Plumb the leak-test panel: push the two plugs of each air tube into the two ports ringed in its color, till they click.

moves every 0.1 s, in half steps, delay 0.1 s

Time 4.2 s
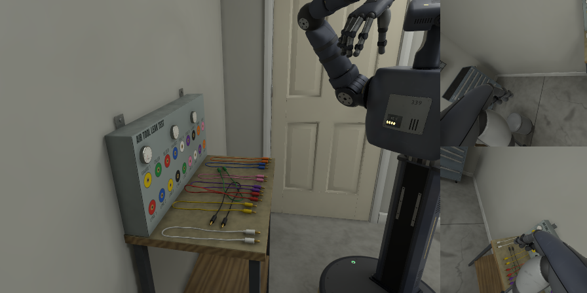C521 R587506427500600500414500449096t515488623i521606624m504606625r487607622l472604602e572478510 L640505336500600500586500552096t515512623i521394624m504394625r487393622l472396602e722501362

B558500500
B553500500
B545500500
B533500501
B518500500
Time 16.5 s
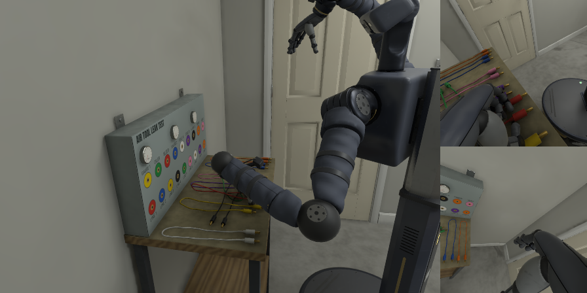C521 R580507531500600500436500577096t515488623i521606624m504606625r487607622l472604602e661478555 L525627453532594488465500406011t517472606i517435608m506457575r490459566l479461560e550595380

L501504499t500500501
hold
hold
hold
hold
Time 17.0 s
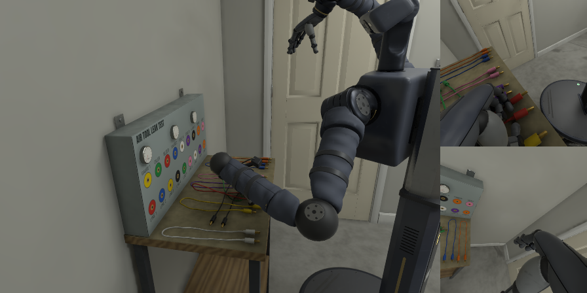C521 R579507531500600500436500577096t515488623i521606624m504606625r487607622l472604602e661478555 L525627452533594488465500406011t517472607i517435608m506457575r490459566l479461560e550595380

hold
hold
hold
hold
hold
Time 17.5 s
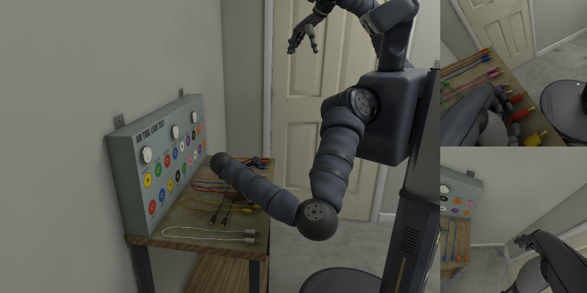C521 R579507531500600500436500577096t515488623i521606624m504606625r487607622l472604602e661478555 L525627452533594487465500406011t517472607i517435608m506457575r490459566l479461560e550595380

hold
Lt500500499
L500502500
L499494501
L496484501
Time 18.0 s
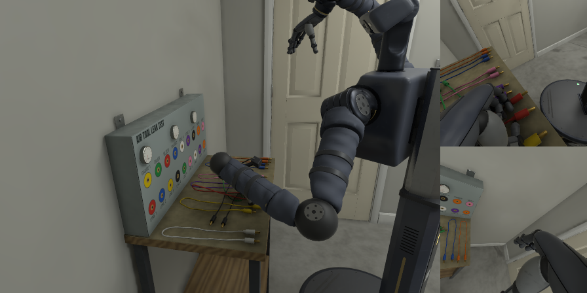C521 R579507531500600500436500577096t515488623i521606624m504606625r487607622l472604602e661479555 L525626453533594487465500406011t517471606i517435608m506457575r490459566l479461560e549594380

L492472503
L490466504t500500501
L490464504
L490464504
L492468503
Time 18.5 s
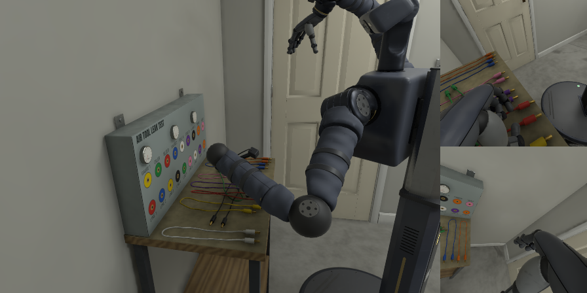C521 R579507531500600500436500577096t515488623i521606624m504606625r487607622l472604602e661478555 L522618453533594488465500406011t517471607i517435608m506457575r490459566l479461560e545592381

L494474503
L497486503
L499496501
hold
hold
L493496510500490500500
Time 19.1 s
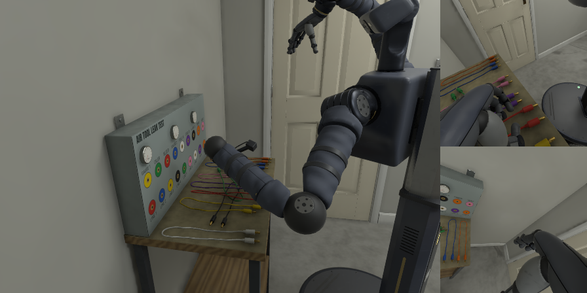C521 R579507531500600500436500577096t515488623i521606624m504606625r487607622l472604602e661478555 L521614454533594488465500406011t517471607i517435608m506457575r490459566l479461560e543591381

L486490523500476500500
L479482538500460500500
L474476553499446499500
L470474560500438497500
L467476563501436499500
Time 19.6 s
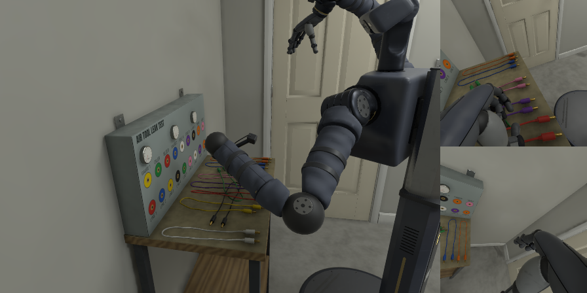C521 R579507531500600500436500577096t515488623i521606624m504606625r487607622l472604602e661478555 L516610464536593499499499400011t517471607i517435608m506457575r490459566l479461560e542592383

L467478563501434499500
L467478565501434499500
L467482565503434500500
L467484565503434500500
L467488568501434499500
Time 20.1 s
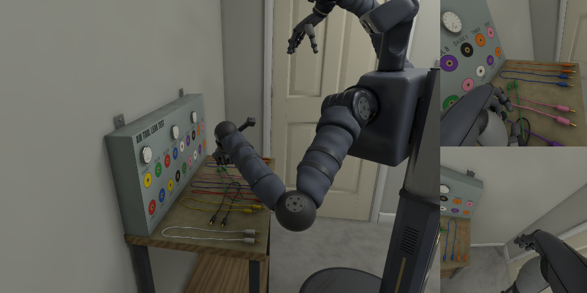C521 R579507531500600500436500577096t515488623i521606624m504606625r487607622l472604602e661478555 L506604482531593521557499418011t517471607i517435608m506457575r490459566l479461560e537592387

L467496568500434500500
L464504568501434501500
L465514567503434500500e471532581
L470530563503436500500e487552594
L475544554503440500500
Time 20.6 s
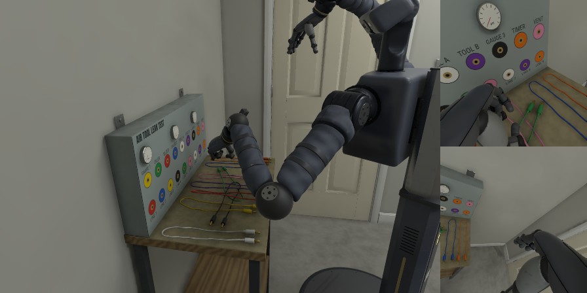C521 R579507530500600500436500577096t515488623i521606624m504606625r487607622l472604602e661478555 L496605501514592537594499466011t517471607i517435608m506457575r490459566l479461560e528597405

L485550536501454501500
L495546517501470501500
L499528504500486500500
hold
hold
